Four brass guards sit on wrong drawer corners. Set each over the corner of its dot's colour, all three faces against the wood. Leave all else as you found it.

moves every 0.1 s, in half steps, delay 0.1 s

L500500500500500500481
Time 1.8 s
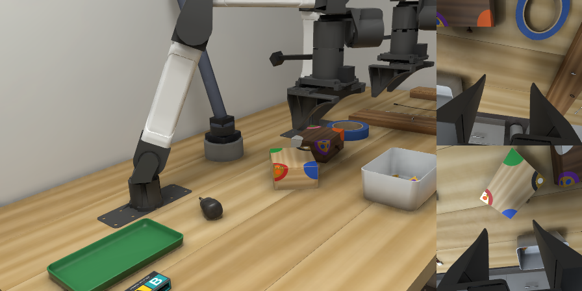C519 R542568474499600501567500574075 L597567522499600499569501573075

R494500489499504496500 L492502496500508497500
R482502473498512491500 L481504492501522494500
R457506447497522490500 L455510481502548493500
R427506415494534492500 L424518468507578492500
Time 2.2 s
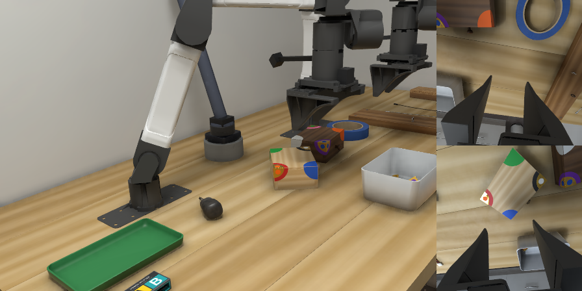C519 R540569472498600501568501573075 L595567521500600500572501569056

R402504383493544491500 L395522450510608490500
R382508361491550489500 L376524431511632489500
R366516346490554490500 L367524426514646489500
R355520339490556490500 L363528431521654491500
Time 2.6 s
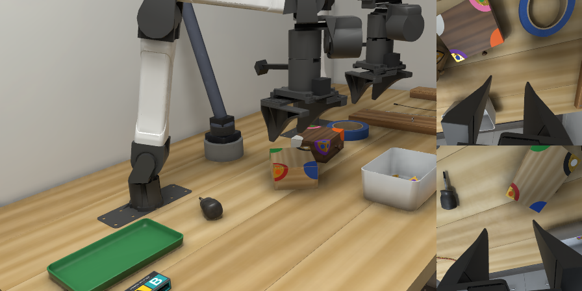C519 R528570459500600499581500559075 L582569515503600502594497534056

R355522339490556487500 L365532433525654493500
R356522343493554485500 L369530429525654496500
R362520351494550482500 L381530428520642497500
R368518359495544484500 L396538431517622499500
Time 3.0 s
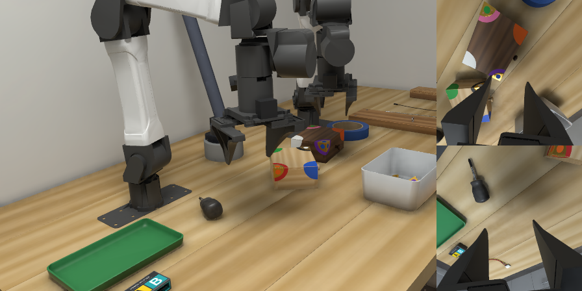C519 R508573436502600496595499531075 L561574506508599509594495467056

R388518382496534485500 L425544452516594498500
R415518409500522490500 L458548475514564499500
R443516440499510493500 L485542487510540497500
R470512468 L498530491
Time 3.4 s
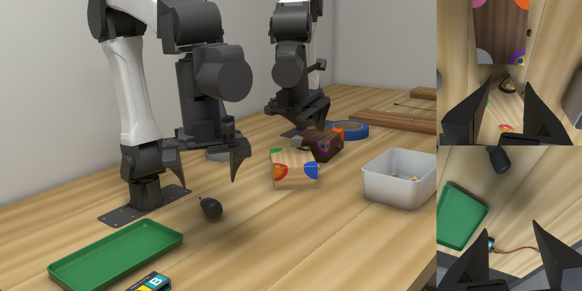C519 R490575418506600493600495508075 L549580500512598512571500429056

R487512487502496496500
hold
L506516498503506498497
R500512500504498499500 L503518498502502496497
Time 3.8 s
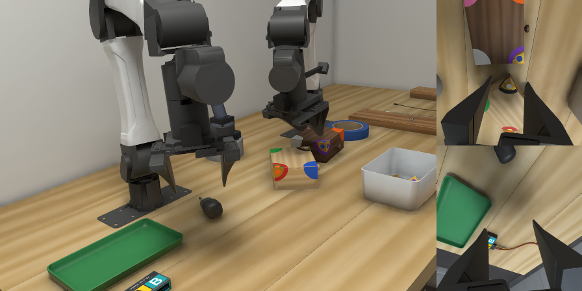C519 R489575416507599492599493509075 L549581499513598512568500427054

L500526497504498495500
L498536494504494495500
L495550491504492492500
L492560486
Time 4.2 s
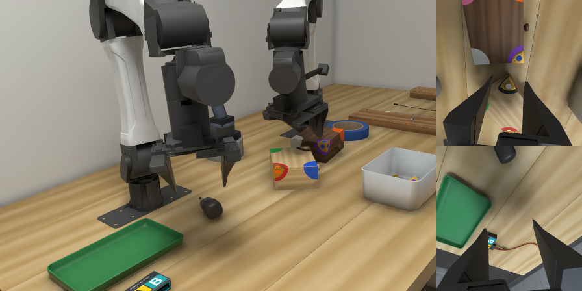C519 R489575416507599493599493509075 L549582499513598512568500427053

L489562486
L488556484501494494500
L488546484499496496500
L490534487
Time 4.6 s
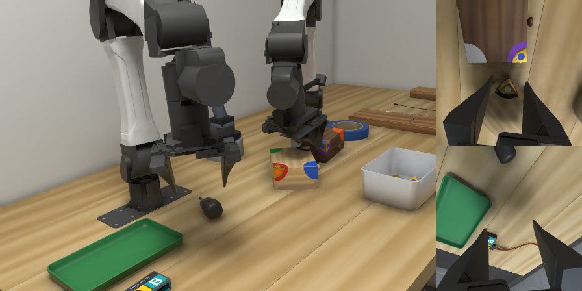C519 R489575416507599493599493509075 L548589497514598514570500429053

hold
hold
hold
L499514498500500497497
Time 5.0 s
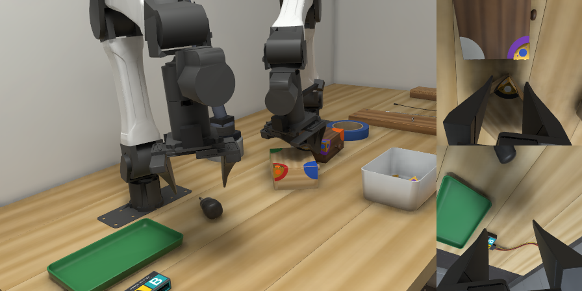C519 R489575416507599493599493509075 L547590496514598513571499429053

L499512498500500497496
hold
L500512500500500497497
hold
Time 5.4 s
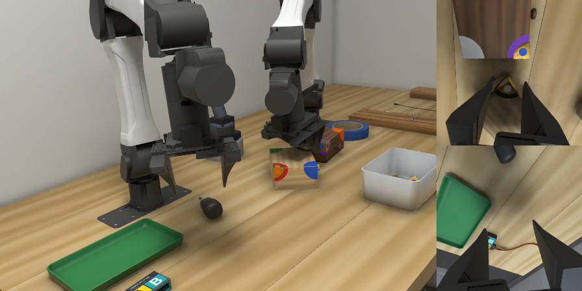C519 R489575416507599493599493509075 L547590496514598513571499429046

L500512500500500497497
hold
L500512500502500496497
hold
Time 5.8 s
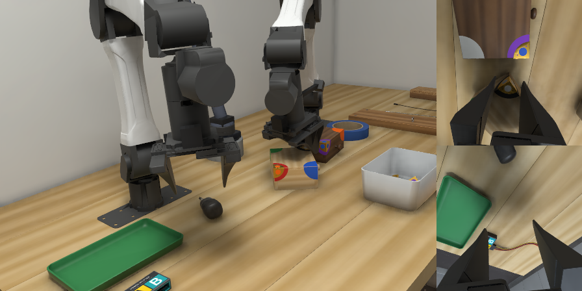C519 R489575416507599493599493509075 L547590496514598513571499429040

L500512500500500497497
hold
L499512498500500497497
hold
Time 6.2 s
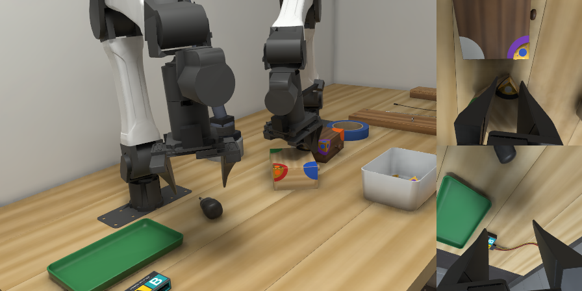C519 R489575416507599493599493509075 L547590496515598513570499429034

L499512498500500497497
hold
L496514498500498497497
hold
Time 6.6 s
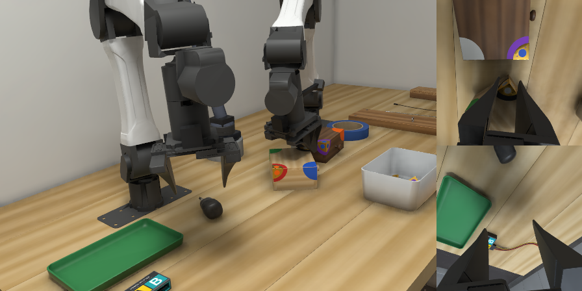C519 R489575416507599493599493509075 L547590496515598513570499429030

L496514498
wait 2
L506494495497500500500
L514476495494500499500
L516454498494494499500
L515434503493486501500
L507418509488466501500
L498412514482440503500
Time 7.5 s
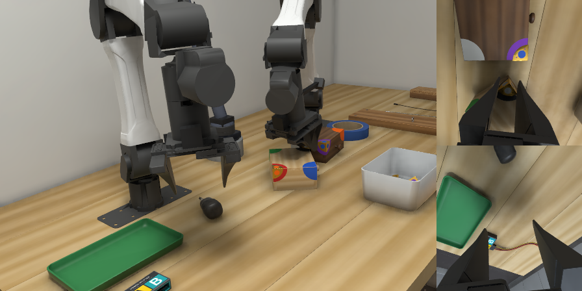C519 R489575416507599493599493509075 L548587496515598513573498431030

L488428524480406503500
L479454534479376506500
L471474538481352507500
L465488540482334509500
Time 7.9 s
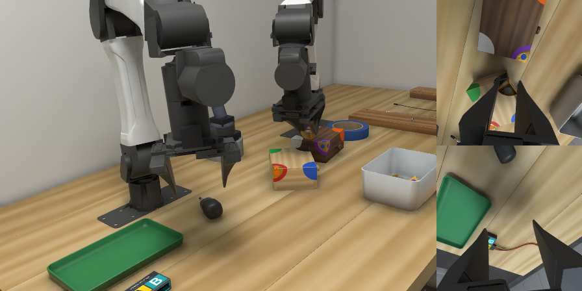C519 R489575416507599493599493509075 L548580498510599509590494456030

L461494541485324509500
L456496534484318512500
L452494527485316514500
L452494520487314515500
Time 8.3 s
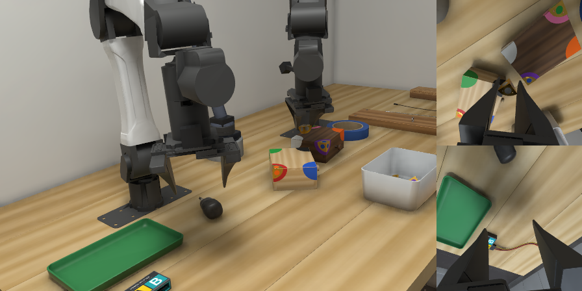C519 R489575416507599493599493509075 L545579505503600508597495522030

L451492515491314517500
L453494514495314519500
L451496512500318523500
L453500511504326525500
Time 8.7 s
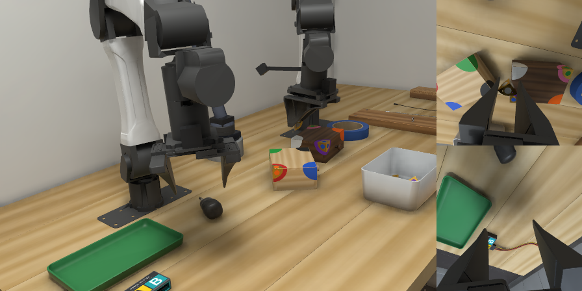C519 R489575416507599493599493509075 L541579510494600503558501582030

L461510508506348524500
L470522500506372521500
L482530493505404516500
L492534486504432512500
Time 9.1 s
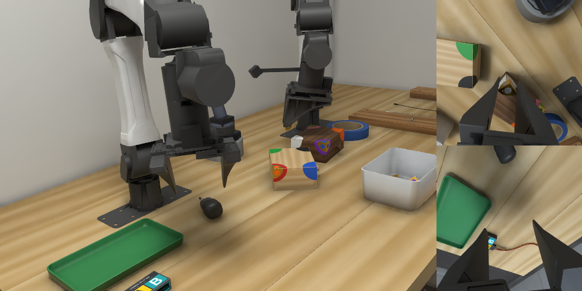C519 R489575416507599493599493509075 L537580513486599499499501600030

L497526482502456509500
hold
hold
hold
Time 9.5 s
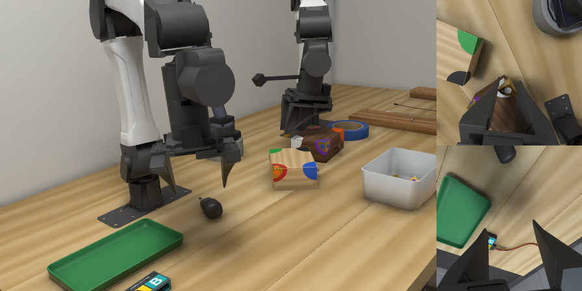C519 R489575416507599493599493509075 L536584512484599498478499598030

L499510496
L502518499501496504500
L506530501
L507538499499498506500
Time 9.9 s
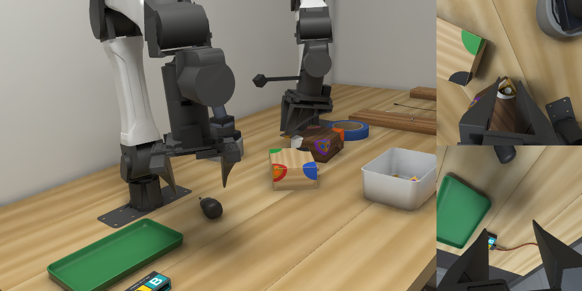C519 R489575416507599493599493509075 L537585512484599497476499597030

L512540499
L516540498
L518532497
L518522497
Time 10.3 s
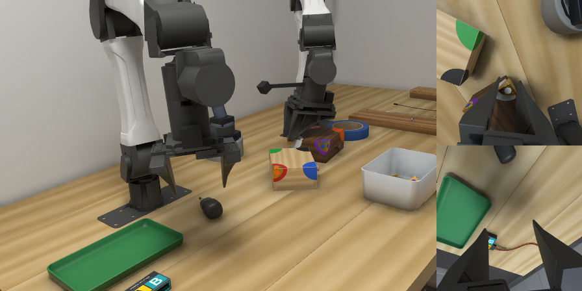C519 R489575416507599493599493509075 L539590512483599497475498597030

L513516497495504504500
hold
hold
L505510504500502500504
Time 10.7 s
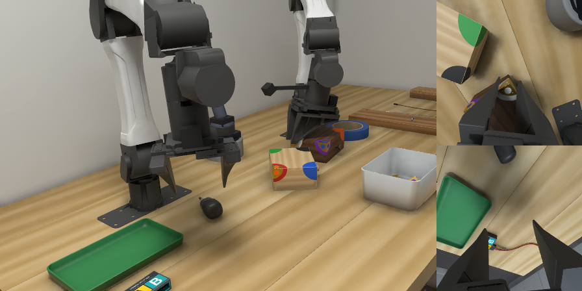C519 R489575416507599493599493509075 L540590512481598496475499597030

hold
L507510502499502498508
hold
hold
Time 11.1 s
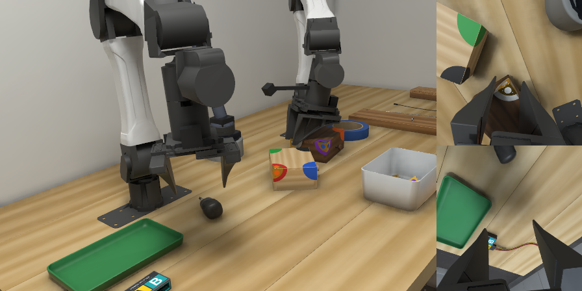C519 R489575416507599493599493509075 L540591512481598496476500597042

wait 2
L499504498500500497500
L494500495502500496500
L488498494504500495500
L484496492
L483496491504498495500
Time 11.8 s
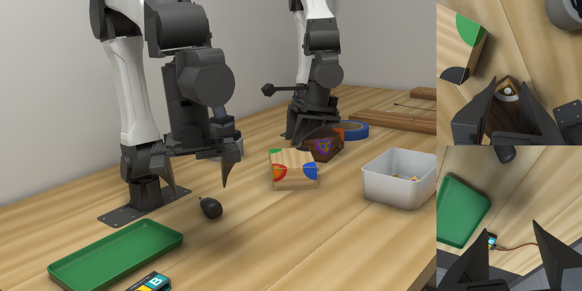C519 R489575416507599493599493509075 L539591512481598496477499597042

L487494490502498493495
L491496492
L495498494504498495480
L498498494
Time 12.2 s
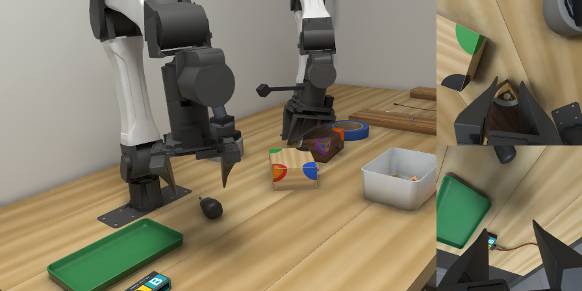C519 R489575416507599493599493509075 L537591511483598497477499597018

L498498494
hold
hold
hold
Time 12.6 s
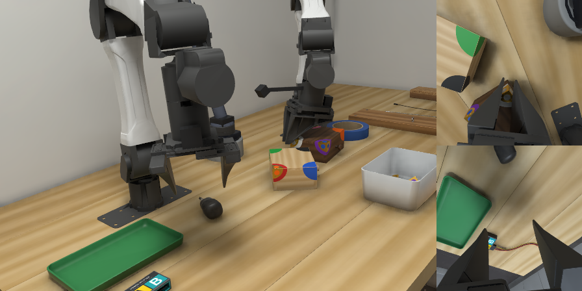C519 R489575416507599493599494509075 L537591511483598497477499597017

L499498496500498497500
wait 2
L506490495497500500500
L513484497494502499500
L518484501496502501500
L519484505
L517488509497502502500
